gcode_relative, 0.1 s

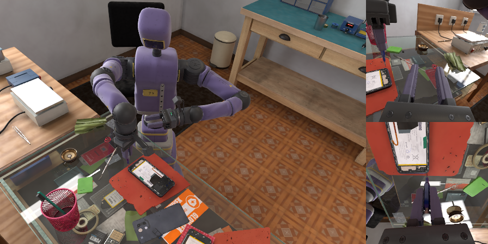R 478 -91 93, 0 -1 -100, 80 -61 1, 9. L 338 -22 103, 26 -97 0, -97 -26 0, 28. Camera 1036 -11 788, -71 11 -69, 7 99 9

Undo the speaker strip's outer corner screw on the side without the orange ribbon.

T1 G91 G1 X-0.6 Y0.1 Z-0.6 A0.0 B0.0 C-1.8 S0.4
